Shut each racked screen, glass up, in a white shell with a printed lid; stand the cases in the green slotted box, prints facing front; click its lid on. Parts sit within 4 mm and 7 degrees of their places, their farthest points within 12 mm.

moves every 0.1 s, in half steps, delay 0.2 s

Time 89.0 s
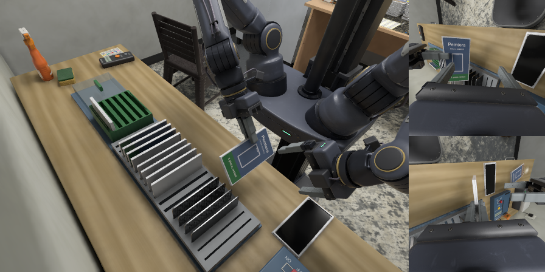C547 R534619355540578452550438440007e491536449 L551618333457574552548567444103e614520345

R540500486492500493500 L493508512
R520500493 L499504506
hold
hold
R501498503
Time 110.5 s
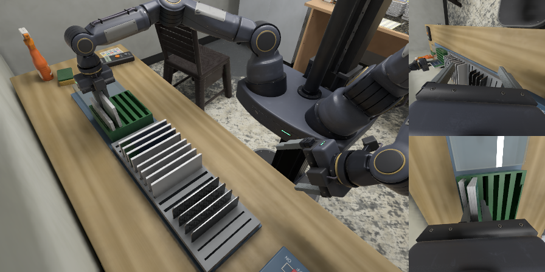C547 R410638415501600501577499564017e470572464 L550617334455571554545571446103e615521344

R513448489500492500500e504484493
R525440473500484500500
R548456449499468502500
R566482425500454500500
R576496415500448500500
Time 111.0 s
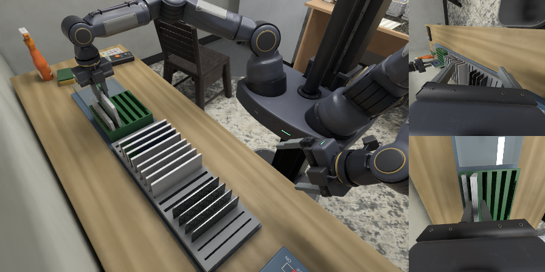C547 R412628412501600501573499568017e471568464 L550617335455571554545571446103e615520344

R577498413500448500500e502498469
R576498415500448500500e500502463
R579498409500446500500e501504454
R575496414500448500500e503504451
R577498413498448499500e504506445
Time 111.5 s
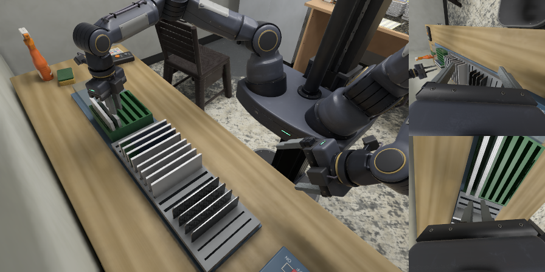C547 R431626391500600501536499593017e472565457 L550617335455571554545571446103e615520344

R574498415498448499500e506508441
R576498415498448499500e509510436
R577498413500448500500e515510430
R576498415499448502500e516512427
R575498414497448501500
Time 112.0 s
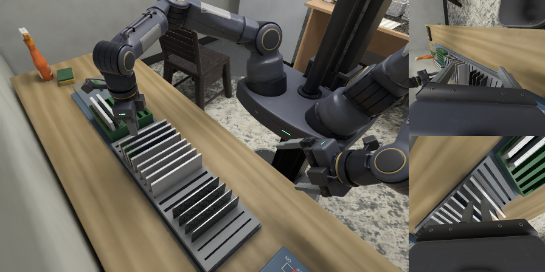C547 R450625368500600501489500599017e474566443 L550617335455571554545571446103e615520344

R573500417498450499500
R571508420500452500500
R559516432500460500500
R538522457498474499500
R517524482497488501500
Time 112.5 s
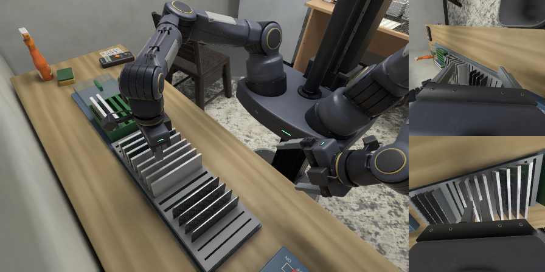C547 R469626346500600500446500584017e480569424 L550617334455571554545571446103e615520344

R506518497
R502506501500498500500
hold
hold
hold
